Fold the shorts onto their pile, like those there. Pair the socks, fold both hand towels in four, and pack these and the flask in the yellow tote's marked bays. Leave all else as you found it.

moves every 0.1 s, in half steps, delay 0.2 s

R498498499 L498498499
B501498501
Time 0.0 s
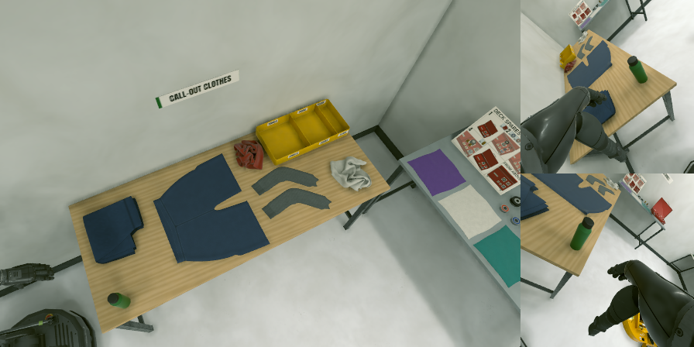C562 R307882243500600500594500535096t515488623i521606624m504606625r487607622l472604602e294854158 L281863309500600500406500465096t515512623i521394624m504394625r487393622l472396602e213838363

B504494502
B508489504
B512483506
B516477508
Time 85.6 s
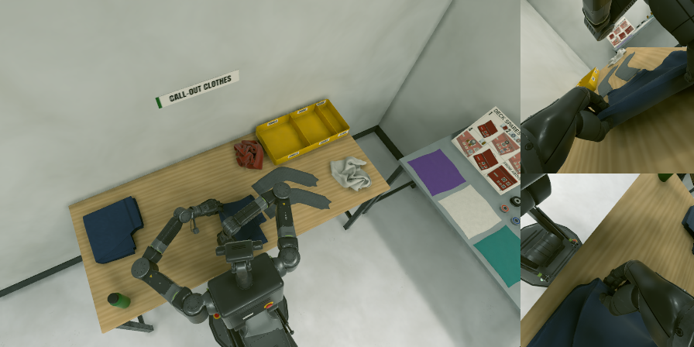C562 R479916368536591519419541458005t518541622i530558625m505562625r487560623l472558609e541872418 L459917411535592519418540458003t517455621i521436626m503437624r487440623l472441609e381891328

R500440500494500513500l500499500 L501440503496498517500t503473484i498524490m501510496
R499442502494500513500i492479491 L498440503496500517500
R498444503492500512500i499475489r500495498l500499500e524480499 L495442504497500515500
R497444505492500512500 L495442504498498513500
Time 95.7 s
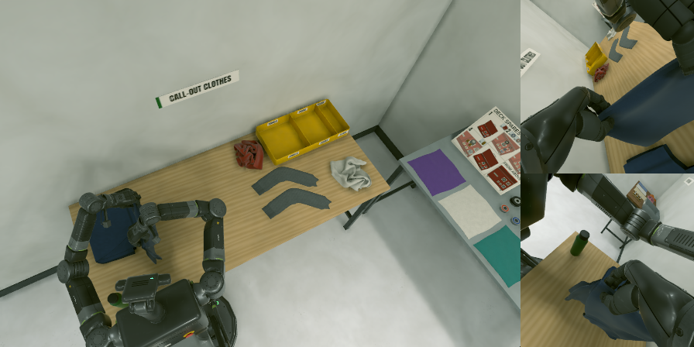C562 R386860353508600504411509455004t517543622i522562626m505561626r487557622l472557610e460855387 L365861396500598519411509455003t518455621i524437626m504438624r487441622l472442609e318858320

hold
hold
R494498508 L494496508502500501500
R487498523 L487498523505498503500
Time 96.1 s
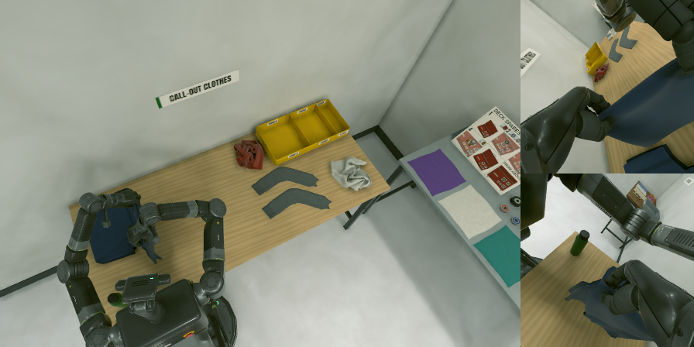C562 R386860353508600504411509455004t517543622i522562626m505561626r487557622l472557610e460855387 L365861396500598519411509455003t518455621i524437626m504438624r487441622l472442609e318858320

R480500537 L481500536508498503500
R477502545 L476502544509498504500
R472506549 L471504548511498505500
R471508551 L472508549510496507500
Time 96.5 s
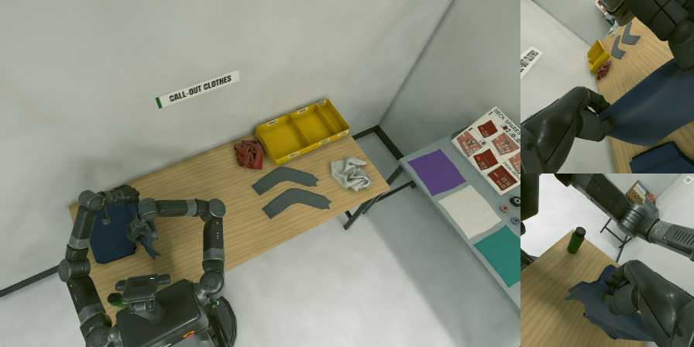C562 R382861360508600504411509455004t517543622i522562626m505561626r487557622l472557610e458855387 L361861403498597523412509454003t518455621i524437626m504438624r487441622l472442609e320856322

R470508549 L471510548510496507500
R472510549 L472512546513496506500
R473514544 L472514542513496506500
R473516540 L473516537513496506500
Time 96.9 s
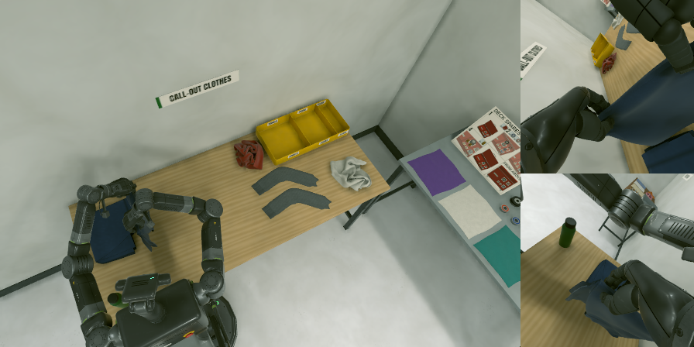C562 R376863371509600504411509455004t517543622i522562626m505561626r487557622l472557610e455856386 L355864414493595530412509452003t518455621i524437626m504438625r487441622l472442609e324854324

R474518536503500502500 L471518533513496506500
R473520530505498503500 L471522529512496508500
R465528524507498504500 L465530524510494507500
R456536519508500506500 L456536519510494507500
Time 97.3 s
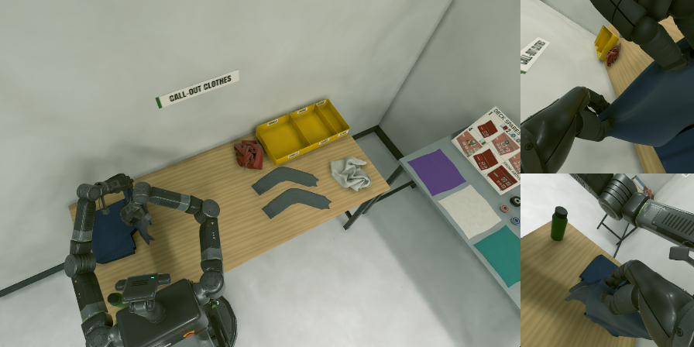C562 R369869381507600506412509454004t517543622i522562626m505561626r487558622l472557610e451857386 L348869423487592538414508450003t518455621i524437626m504438625r487441622l472442609e326855325

R453540510509500504500 L451540508511494505500
R455540499509500504500 L454540501511494505500
R460538488508500503500 L459540490506496502500
R464538481508500503500 L465538484501498498500
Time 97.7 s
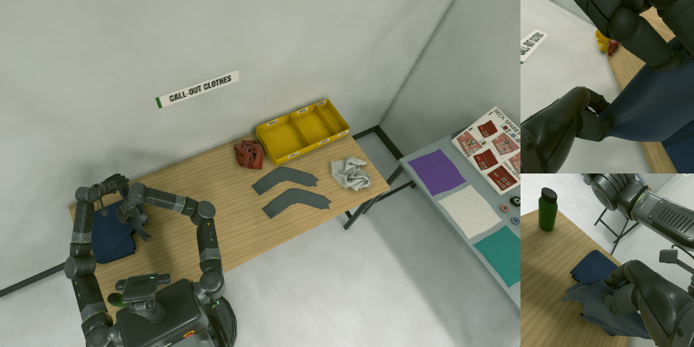C562 R360878383505599511411510455004t517543622i522562626m505561626r487558622l472557610e446861384 L338878425483589543415509447003t518455621i524437626m504438625r487441622l472442609e322861322

R467536478 L464536481498500496500
R467538478504498501500 L466536480496500495500
R464538478506498502500 L463538480496500495500e482514483
R463538476506500502500 L463538480496500495500
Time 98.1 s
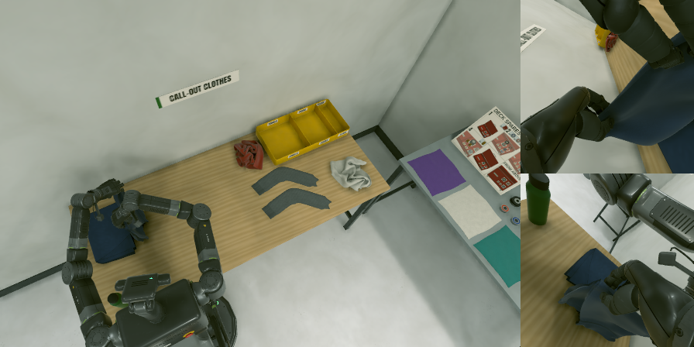C562 R352886379505599515412511454004t517543622i522562626m505561626r487558622l472557610e441865382 L331886422485590542416511447003t518455621i524437626m504438625r487441622l472442609e318867318

R460538473504500501500 L459538478496500495500
R460538473504500501500e470508487 L461536476496502495500
R457538474506500502500 L458538477496502495500
R459536475506500502500 L458536477496500495500
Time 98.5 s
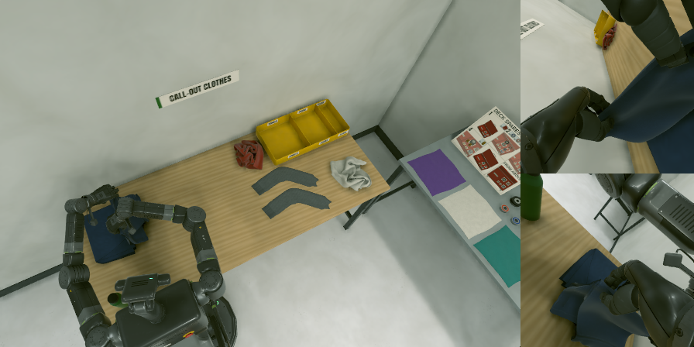C562 R344895375505598518412513455004t517543622i522562626m505561626r487558622l472557610e435867380 L322895417489591539416512447003t518455621i524437626m504438625r487441622l472442609e314871315

R462536475504500501500 L461534476496500495500
R463532476504500501500 L464528478496500495500
R470524480 L472522484
R478516486 L480518487498500499500
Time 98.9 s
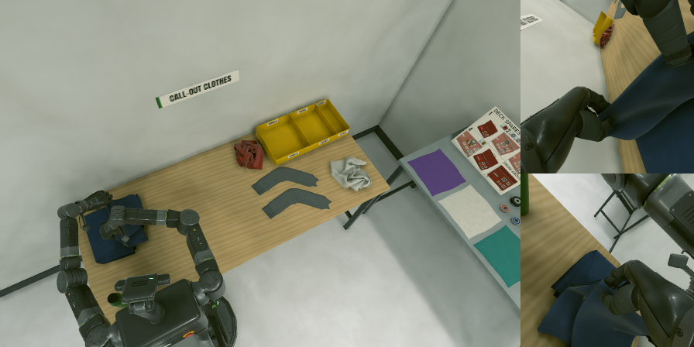C562 R335902370505598521412514455004t517543622i522562626m505561626r487558622l472557610e428870376 L313902413492593536416514447003t518455621i524437626m504438625r487441622l472442609e312873312

R489508491502500501500 L490508493
hold
L503496499500500500500
hold
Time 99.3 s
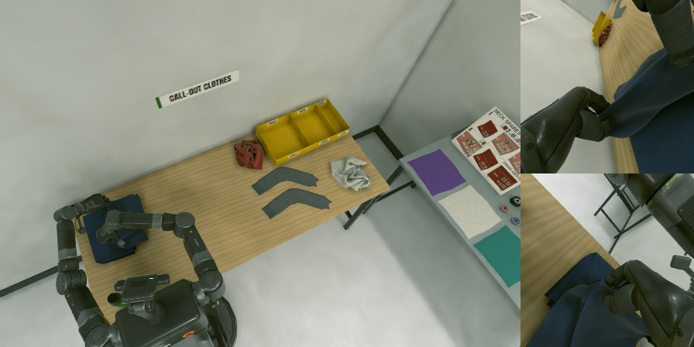C562 R333904369505597522412515455004t517543622i522562626m505561626r487558622l472557610e426870374 L311904412493593536416514447003t518455621i524437626m504438625r487441622l472442609e311874311

hold
R497504493 L497504493
R490512486503500499500 L490510486501500498500
R482518481 L482518481
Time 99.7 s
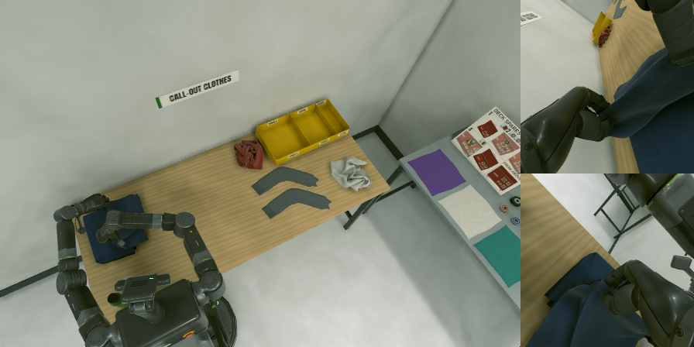C562 R332905368505597522412514455004t517543622i522562626m505561626r487558622l472557610e425871374 L310905411493593536416514447003t518455621i524437626m504438625r487441622l472442609e311874311

R476522475502500497500e473494487 L475524476502500497500
R471526471e468482486 L473528472502500497500
R467528471502500497500e464480481 L469530470502500497500
R467528471502500497500e461480476 L467528471504500498500
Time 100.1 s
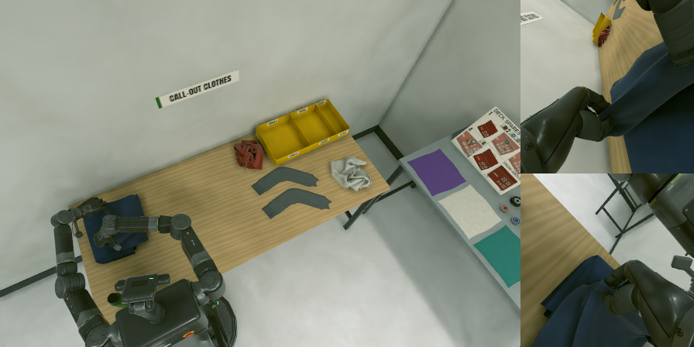C562 R327910364507597523412517455004t517543622i522562626m505561626r487558622l472557610e420869371 L305910407495593537417517447003t518455621i524437626m504438625r487441622l472442609e309878306

R465530470502500497500e458482472 L466532472502500497500
R463528473502500497500e456484466 L462530475503500495500
R463528476502500497500e453494459 L463530476503500495500
R464524478505500496500 L464526478503500495500
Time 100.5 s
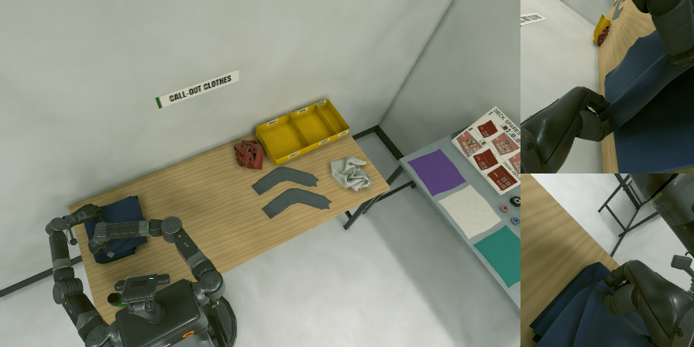C562 R318918358511596525413522455004t517543622i522562626m505561626r487558622l472557610e411866365 L296918401499592540417521448003t518455621i524437626m504438625r487441622l472442609e306882302

R468522479505500496500 L469522482503500495500
R473518482502500497500 L474518485503500495500
R480514487502500497500 L480516487
R488506492 L489512491500498500500
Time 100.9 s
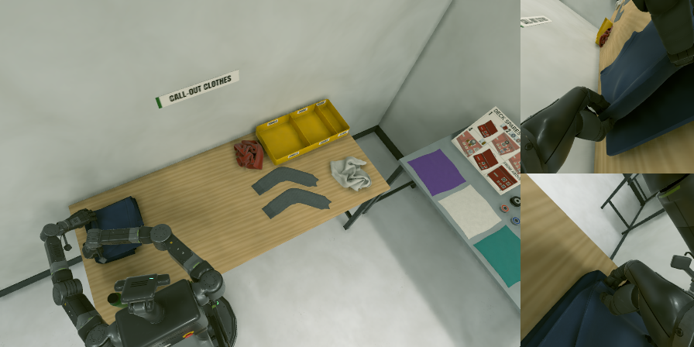C562 R312923355515595527414526456004t517543622i522562626m505562626r487558622l472557610e402866356 L290922397503591542418527449004t518456622i524437626m504438625r487441622l472442609e306881302

R496502495 Lt503470483i496524491r501503499
hold
R499502497
Li499525490m501510496
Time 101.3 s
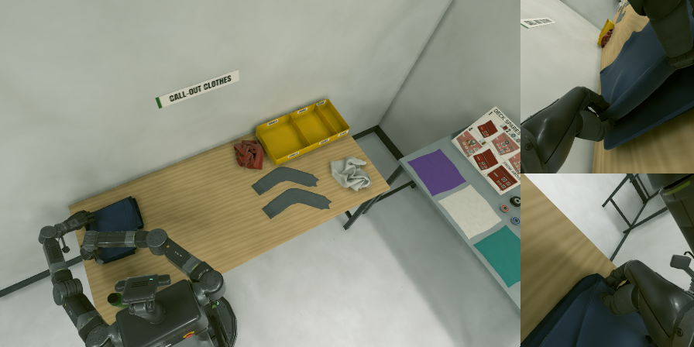C562 R311923354516595528414527456004t517543622i522562626m505562626r487558622l472557610e400866353 L289923397503590543418527449004t517456622i520436626m504438625r488442622l472442609e306881302

hold
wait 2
R501500496498500503500t503530484i498476490 L498502499t503471483
R499500494t503526486i498478491m500490495r501495498 L497502498t502474485i502523491m500509496
R499500494497500505500t501519492i499482494m500492497r501496498 L496500495t501480490i502519494m500507497
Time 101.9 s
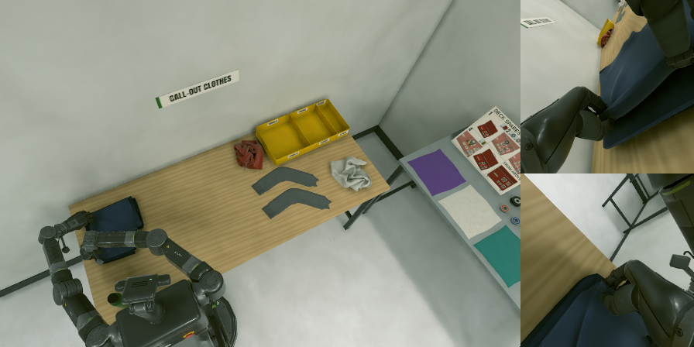C562 R311923354515595528414527456004t517543622i522562626m505562626r487558622l472557610e400866353 L289923396503590543418527449003t517456622i518437625m504438625r488442622l472442609e306881302

R498498492497500508500t501516494i499484495m500493497r500497499 L497500493t500483492i500518495m500506498
R500498493497500508500t501511497i500487496m500495498r500498499l500501500 L498500492t499489495i499514496m500505498r500501499l500499500
R499498494497500508500t500501500i500494498m500497499r500501499l500504500 L497498493498500503500t498502500i500507498m500502500r500498500l500496500
R497498493496500507500t499490501i500502499m500502499r500506500l501507500 L496498492t497513502i500499499m500497500r500493500l500492500
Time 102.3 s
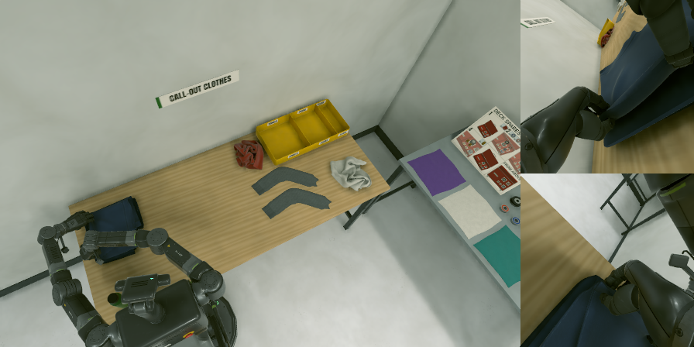C562 R310923353512596526413523456006t516541623i521561626m504562626r487558622l472557610e401867355 L288922396503590543418527449004t518457622i520437626m504439625r488442622l472442609e306882301

R496496495497500505500t499493501i499499499m500499499r500503500l500505500 L494498494498500503500t497510502i500501500m500499501r500496500l500495500
R496496495498500506500t499489500i499505499m500505499r500507500l500507500 L496498495498500503500t497514501i500495500m500493500r500493500l500492500
R496496495498500506500t500493501i500503500m500502500r500502500l500503500 L498496496498500503500t498506500i500500499m500498500r500498500l500498500
R498496496498500506500t500489500i500507500m500506500r500506500l500507500 L499496494497500505500t500507500i500495499m500494500r500493500l501493500
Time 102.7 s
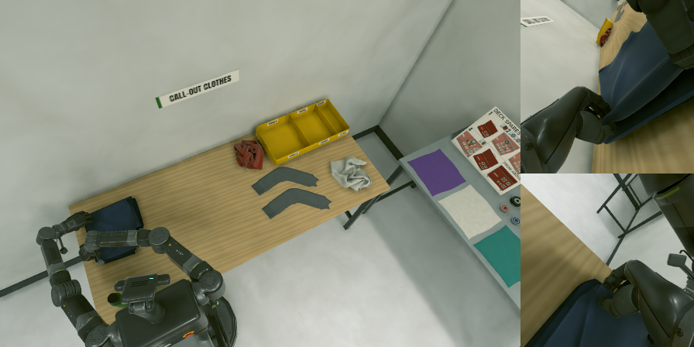C562 R308923352508597524413518455015t515533624i521562626m504562625r487562622l473563610e402868355 L287922395502591541418525448018t516469624i521435626m504437626r488437622l472435609e305881301

R496496495496500507500t500493500i500503500m500502500r500502500l500503500 L499496494t500501500i500499499m500499500r500498500l501498500
R495496497496500507500t500489499i500507500m500507500r500507500l500508500 L498496496498500503500t501505500i500493499m500493500r500493500l500493500
R495498497497500505500t500497500i500503500m500503500r500503500l500503500 L496496495498500503500t500502500i500497500m500497500r500498500l500498500
R498498496498500506500t500496500i500507500m500507500r500507500l500507499 L496496495t500507500i500492500m500493500r500493500l500493500
